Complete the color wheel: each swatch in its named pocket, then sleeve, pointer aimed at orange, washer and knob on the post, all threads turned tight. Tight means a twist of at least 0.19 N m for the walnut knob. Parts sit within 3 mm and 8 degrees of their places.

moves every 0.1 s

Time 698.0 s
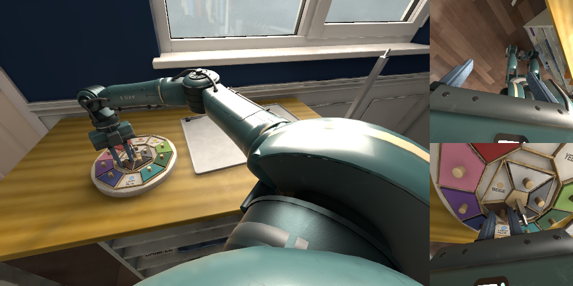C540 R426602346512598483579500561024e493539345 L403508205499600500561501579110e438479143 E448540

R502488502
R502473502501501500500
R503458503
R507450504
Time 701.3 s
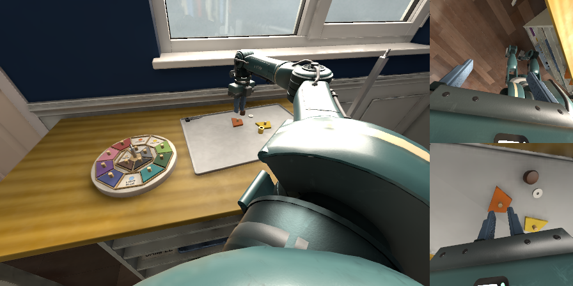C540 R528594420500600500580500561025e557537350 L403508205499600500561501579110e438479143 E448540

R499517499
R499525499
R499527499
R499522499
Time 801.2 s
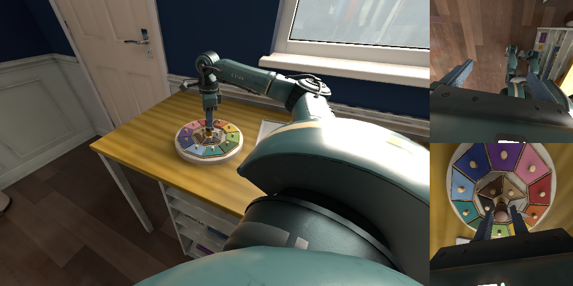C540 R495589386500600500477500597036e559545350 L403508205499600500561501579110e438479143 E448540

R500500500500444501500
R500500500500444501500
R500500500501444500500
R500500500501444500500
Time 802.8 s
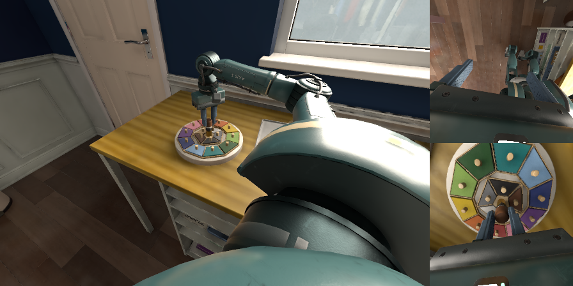C540 R495589386500600500410500456027e559545349 L403508205499600500561501579110e438480143 E448540

R501500501500556500500e501498500
R501500501500557500500
R502500502500553500500
R502500502500541500500
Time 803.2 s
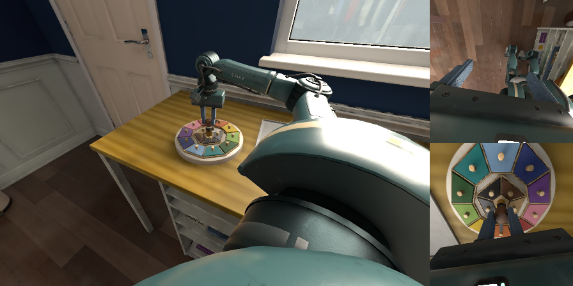C540 R495589386500600500403500522025e559545349 L403508205499600500561501579110e438479143 E448540

R502500501500529500500
R502500501500521500500
R502500501499519500500
R502500501499519500500
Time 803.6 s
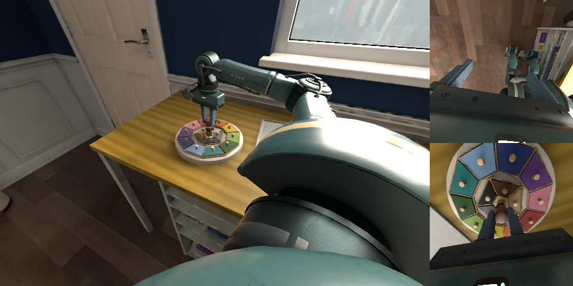C540 R494589386499600500422499562025e559545350 L403508205499600500561501579110e438479143 E448540

R502500501500521499500
R503500501500533499500
R503500501500547499500
R503500501499554499500
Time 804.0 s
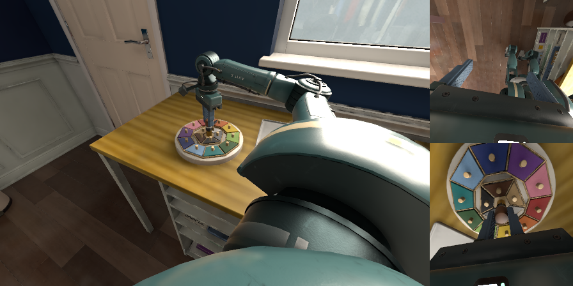C540 R494589386499600501457499590025e559545349 L403508205499600500561501579110e438479143 E448540

R503500501499556499500
R503500501499557500500e501497500
R503500500499556500500
R503500500498556500500
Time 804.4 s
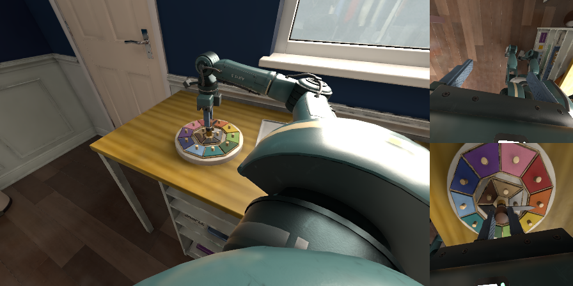C540 R494589387499600501535499594025e559545349 L403508205499600500561501579110e438480143 E448540

R503500500498556500500
R503500500498556500500
R503500499498555500500
R502500499498556500500
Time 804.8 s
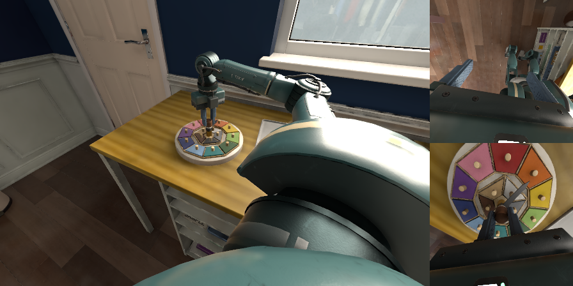C540 R495589387500600501587499550025e559545349 L403508205499600500561501579110e438480143 E448540

R502500499499554500500
R502500499499541501500
R502500499499527501500
R502500499499520501500
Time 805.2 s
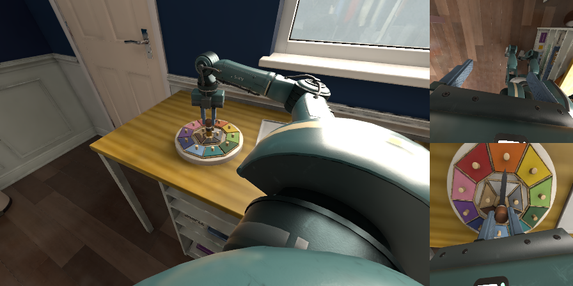C540 R495589387500600501598500482025e559546349 L403508205499600500561501579110e438480143 E448540

R501500499499519501500
R501500499499519500500
R501500499500521500500
R501500499500533500500
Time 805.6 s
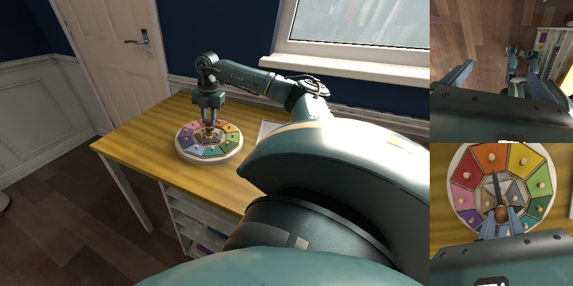C540 R495589387500600500591500459025e559546349 L403508205499600500561501579110e438480143 E448540

R501500499499546500500
R501500499499553501500e502496500
R501500499500555500500
R501500500500556500500
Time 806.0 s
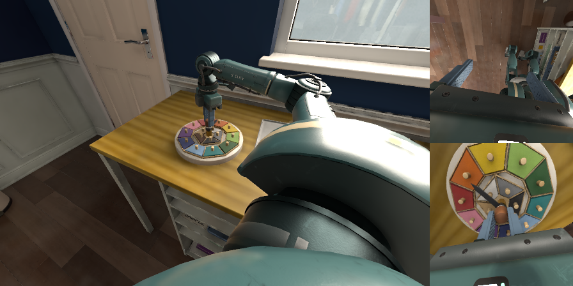C540 R495589387500600500539500408025e559545349 L403508205499600500561501579110e438479143 E448540

R501500500500553500500
R501500500500534500500
hold
hold
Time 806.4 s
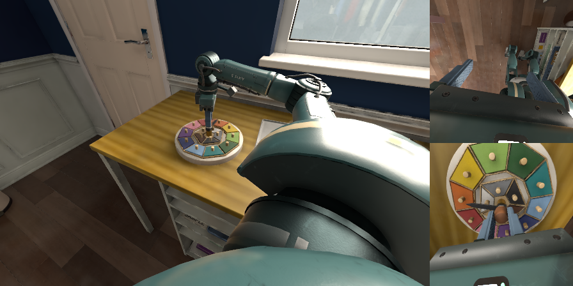C540 R495589386500600500490501401025e559545349 L403508205499600500561501579110e438479143 E448540

hold
R501500500500478500511
R501500500500456500500
R501500500500445500500
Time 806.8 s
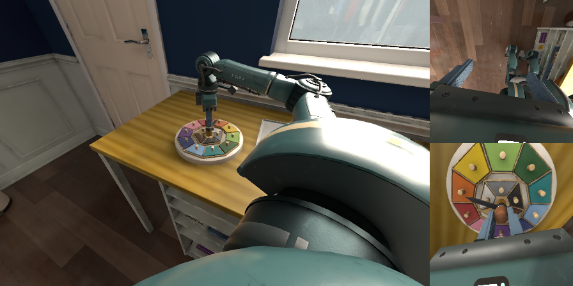C540 R495589386500600500519500402025e559545349 L403508205499600500561501579110e438479143 E448540

R501500500500444500500
R501500500500443500500
R500500500500444500500
R499500500500444500500
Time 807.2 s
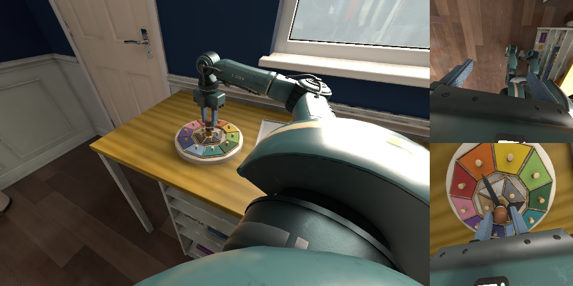C540 R495589387500600500584500445036e559545349 L403507205499600500561501579110e438479143 E448540

R499500500501445500500
R500500500501444500500
R500500500500443500500
R500500500500444500500
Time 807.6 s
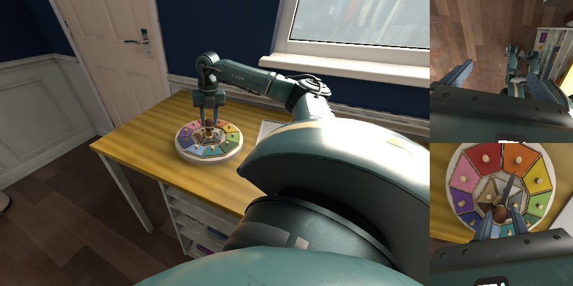C540 R495589387500600500598500522036e559546350 L403507205499600500561501579110e438479143 E448540

R499500500500444501500e501496500
R500500500500444501500
R500500500501445500500
R500501500501445500500
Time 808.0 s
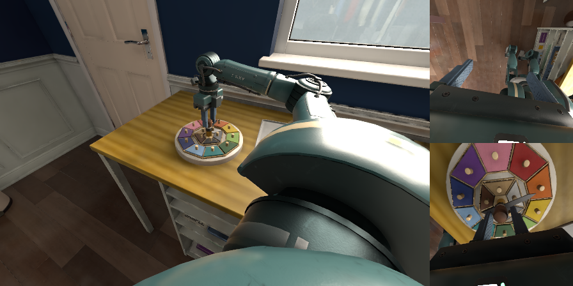C540 R495589387500600500553500585036e559545349 L403508205499600500561501579110e438480143 E448540

R500500500500444500500
R500500500500445500500
R500500500500445500500
R500500500501445500500
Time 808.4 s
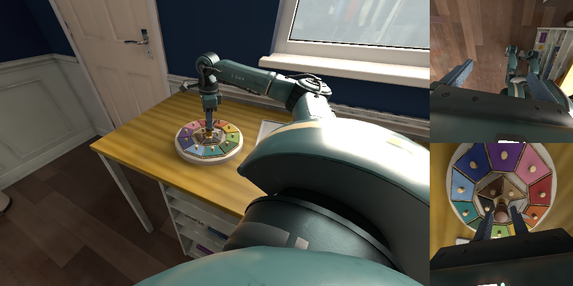C540 R495590387500600500486500599036e559545349 L403508205499600500561501579110e438480143 E448540

R500499500501444500500
R500499500500444500500
R500500500500445500500
R500501500500445500500
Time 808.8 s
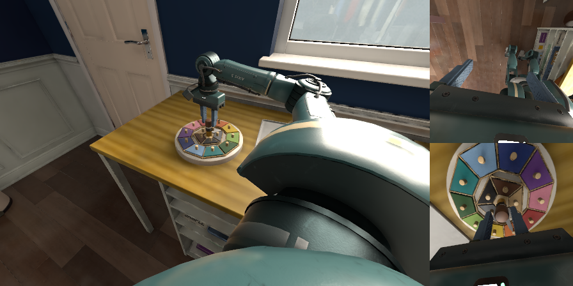C540 R495589387500600500414500550036e559545349 L403508205499600500561501579110e438480143 E448540

R500500500500445500500
R500500500500444500500
R500500500500444500500
R500500500501444500500
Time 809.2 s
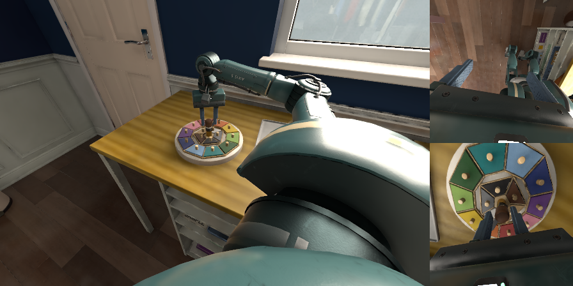C540 R495589387500600500403500474036e559546349 L403508205499600500561501579110e438480143 E448540

R500500500501448500500e502495500
R500500500500466500500
hold
R500500500500498500500
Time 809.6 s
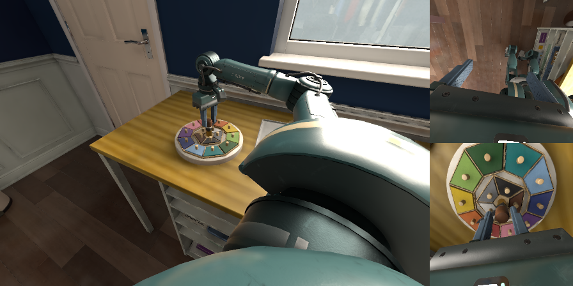C540 R495589387500600500428500431036e559544350 L403508205499600500561501579110e438479143 E448540

hold
R500500500500504500464
R500500500500522500500
R500500500500542500500
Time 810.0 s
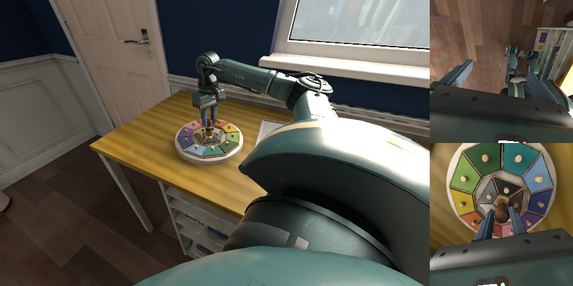C540 R495589386500600500420500439028e559544349 L403508205499600500561501579110e438479143 E448540

R501500501500554500500
R501500501500556500500
R501500501499556500500
R501500501499555500500
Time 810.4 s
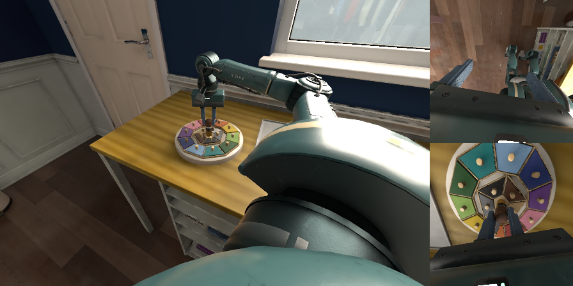C540 R495589386500600500400500503026e559545350 L403508205499600500561501579110e438479143 E448540

R502500501500556500500
R502500501500556500500
R502500501499556500500
R502500501499553500500
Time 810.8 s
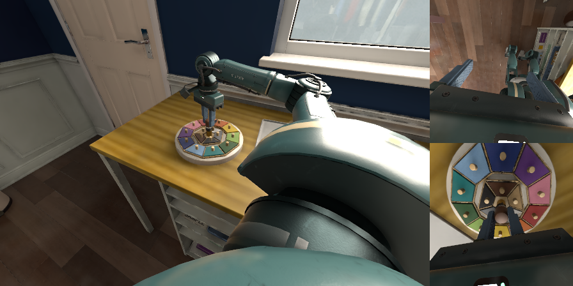C540 R495589386500600500432500573026e559545350 L403508205499600500561501579110e438479143 E448540

R502500501500542500500
R502500501500528499500
R503500501500521499500
R503500501500519499500
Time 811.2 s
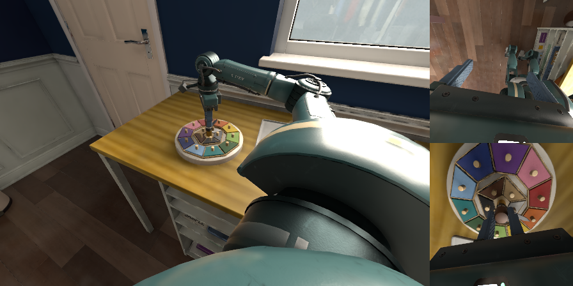C540 R494589386499600500479500598026e559545350 L403508205499600500561501579110e438479143 E448540

R503500500499519499500
R503500500499521499500
R503500500499533499500
R503500500499547500500
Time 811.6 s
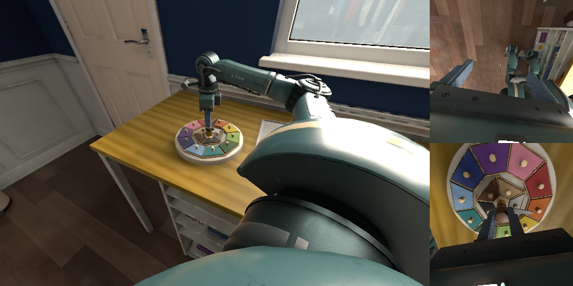C540 R494589387500600501517499599026e559545349 L403508205499600500561501579110e438479143 E448540

R503500500499554500500
R503500500498556500500e501497500
R502500500498556500500
R502500500498554500500
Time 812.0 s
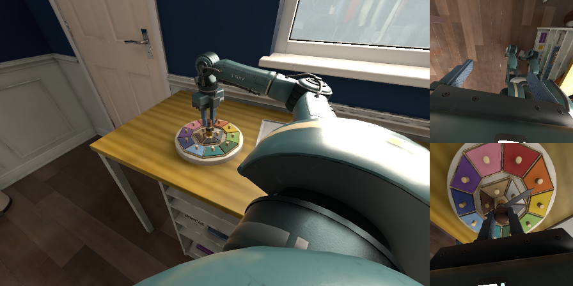C540 R495589387500600501581500559026e559545349 L403508205499600500561501579110e438479143 E448540

R502500500498542500500
R502500499499529500500
R502500499499521500500
R502500499499519500500
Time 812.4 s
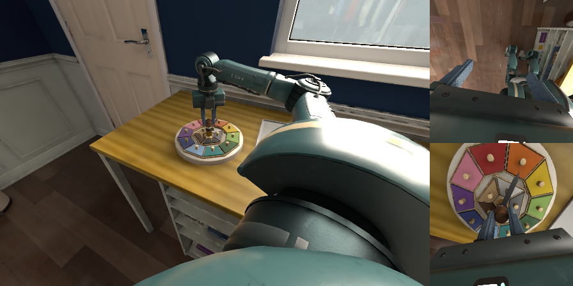C540 R495589387500600501599500515026e559545349 L403508205499600500561501579110e438479143 E448540

R502500499499518500500
R502500499499520500500
R502500499499533500500
R502500499499547501500
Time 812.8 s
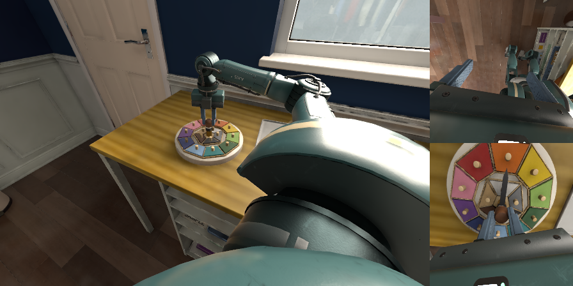C540 R495589387500600501599500489026e559545349 L403508205499600500561501579110e438479143 E448540

R501500499499554501500
R501500499499556501500
R501500500499556501500
R501500500499556501500
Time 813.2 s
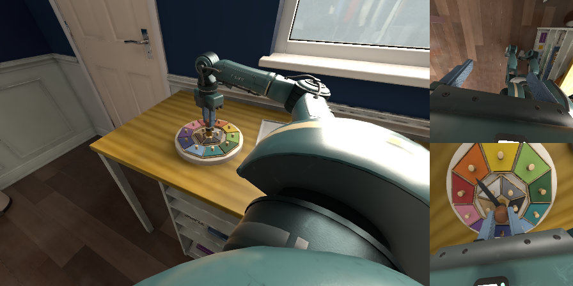C540 R495589387500600500564500423026e559546349 L403508205499600500561501579110e438480143 E448540

R501500500499556500500
R501500500500553500500
R500500500500482500500
R500500500500461500500
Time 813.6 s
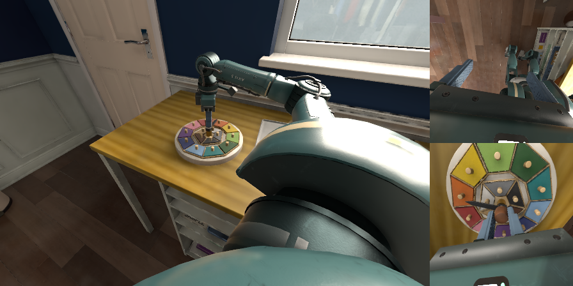C540 R495589387500600500511500401026e559546349 L403508205499600500561501579110e438480143 E448540

hold
hold
hold
R500500500500504500500
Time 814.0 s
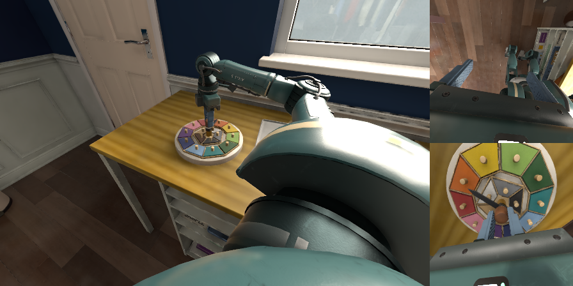C540 R495589387500600500535500406026e559546349 L403508205499600500561501579110e438480143 E448540

R500500500500509500500
R500500500500511500500
R500500500500512500500
R499500500500512500500
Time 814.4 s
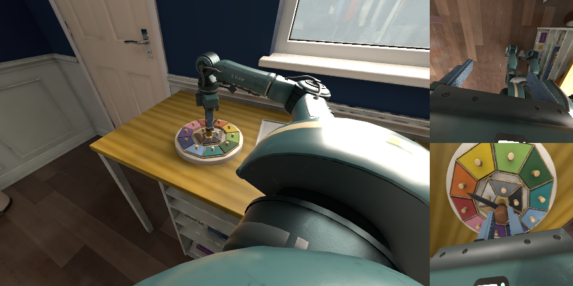C540 R495589387500600500523500403026e559546349 L403508205499600500561501579110e438480143 E448540

R499500500500511500500
R499500500500507500500
hold
hold
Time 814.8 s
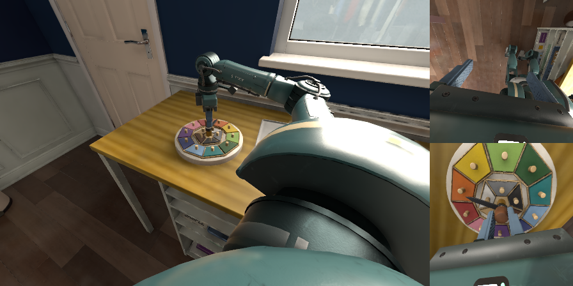C540 R495589387500600500513500401026e559546349 L403508205499600500561501579110e438480143 E448540

R500500500500501500540
R500500500500501500540
R500500500500501500540
R500500500500500500540
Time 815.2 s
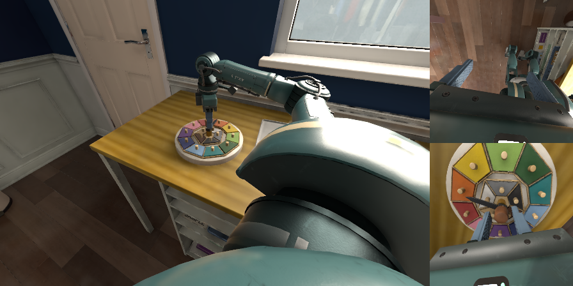C540 R495589387500600500512500401046e559546349 L403508205499600500561501579110e438480143 E448540

R500500500500500500540
R500500500500500500540
R500500500500500500540
R500500500500500500537
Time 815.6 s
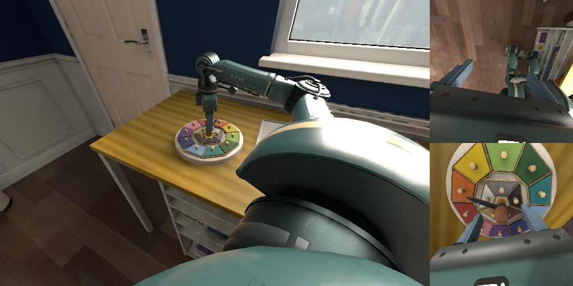C540 R495589387500600500512500401082e559546349 L403508205499600500561501579110e438480143 E448540

hold
hold
hold
hold
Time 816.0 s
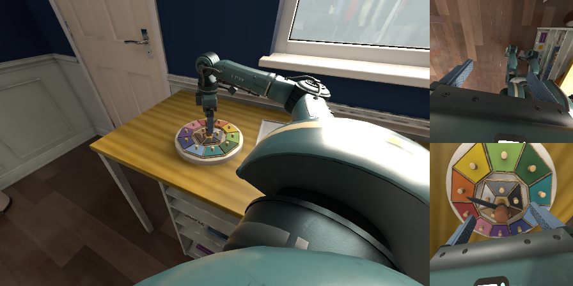C540 R495589387500600500512500401110e559546349 L403508205499600500561501579110e438480143 E448540

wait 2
R500499500
R500492500
R500483500
R500470500
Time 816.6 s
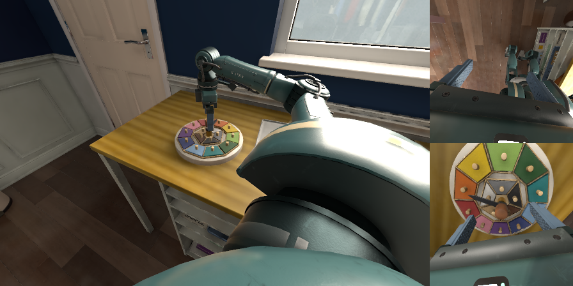C540 R495585387500600500512500401110e558546350 L403508205499600500561501579110e438480143 E448540

R500462500
R500458500
R500460500
R500469500
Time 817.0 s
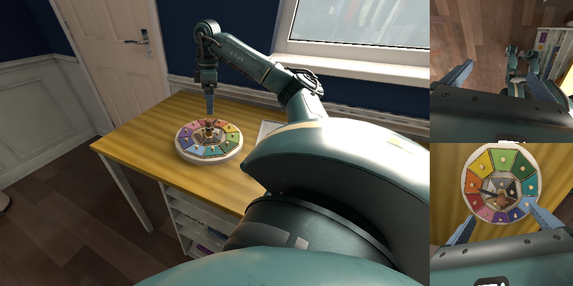C540 R495568387500600500512500401110e554543351 L403508205499600500561501579110e438480143 E448540

R500481500e494491503
R500491500e498493501
Re501496500
hold
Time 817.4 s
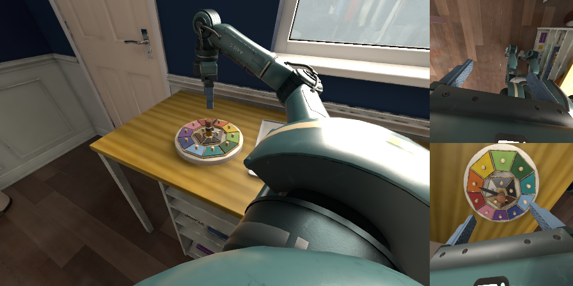C540 R495564387500600500512500401110e553541352 L403508205499600500561501579110e438479143 E448540

hold
hold
hold
hold
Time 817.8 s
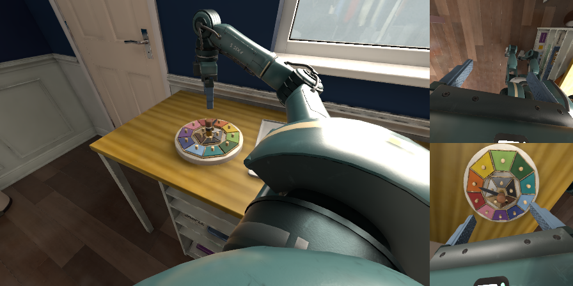C540 R495564386500600500512500401110e553541352 L403508205499600500561501579110e438479143 E448540

hold
hold
hold
hold
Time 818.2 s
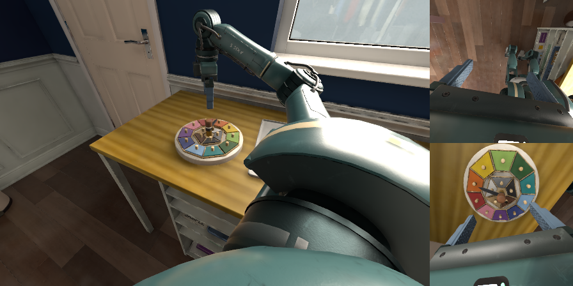C540 R495564386500600500512500401110e553541352 L403508205499600500561501579110e438479143 E448540

done
